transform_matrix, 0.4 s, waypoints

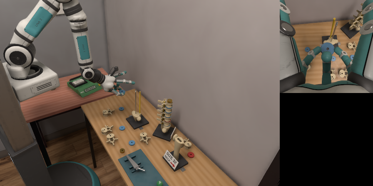R 485 -211 273, 70 -27 -66, -71 -36 -60, 95, tips 0 -115 132, 103 -33 136, 18 24 148, 13 -17 94, -21 -7 147. Base. Camera -193 -1020 963, 60 57 -56, 70 -72 1
matrix: 0.072 -0.710 0.700 0.485 -0.891 -0.361 -0.275 -0.211 0.448 -0.604 -0.659 0.273; gripper: 0.095; thumb: 0.000 -0.115 0.132; index: 0.103 -0.033 0.136; middle: 0.018 0.024 0.148; ring: 0.013 -0.017 0.094; little: -0.021 -0.007 0.147
base: 0.000 0.000 0.000

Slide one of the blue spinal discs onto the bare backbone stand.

matrix: -0.061 -0.718 0.693 0.511 -0.883 -0.285 -0.372 -0.248 0.465 -0.635 -0.617 0.300; gripper: 0.092; index: 0.103 -0.033 0.137; middle: 0.014 0.021 0.147; little: -0.016 -0.004 0.144
